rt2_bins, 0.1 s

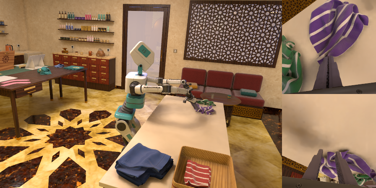R 699 -13 81, 51 34 -79, -55 84 1, 34. L 716 292 66, 53 -30 -79, -66 -74 -16, 2. Base. Camera 290 -2111 857, -9 95 -30, 99 11 5

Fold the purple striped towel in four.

0 128 127 128 128 128 128 186 132 119 128 128 128 124 248 128 128 131
